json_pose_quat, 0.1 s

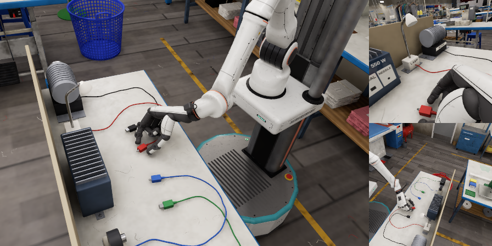R 652 -9 19, 65 11 -75, 16 -99 0, 23, tips 23 35 177, 22 96 178, 9 62 105, -14 57 94, -30 55 85. Base. Camera 1025 613 817, -48 -55 -69, -80 59 9
{"arm": {"position": [0.652, -0.009, 0.019], "rotation": [0.030, -0.933, -0.073, -0.352], "gripper": 0.023, "thumb": [0.023, 0.035, 0.177], "index": [0.022, 0.096, 0.178], "middle": [0.009, 0.062, 0.105], "ring": [-0.014, 0.057, 0.094], "little": [-0.030, 0.055, 0.085]}, "base": [0.000, 0.000, 0.000]}

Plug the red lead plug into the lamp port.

{"arm": {"position": [0.652, -0.009, 0.017], "rotation": [0.031, -0.934, -0.072, -0.349], "gripper": 0.018, "thumb": [0.021, 0.039, 0.176], "index": [0.021, 0.092, 0.178], "middle": [0.009, 0.062, 0.106]}}
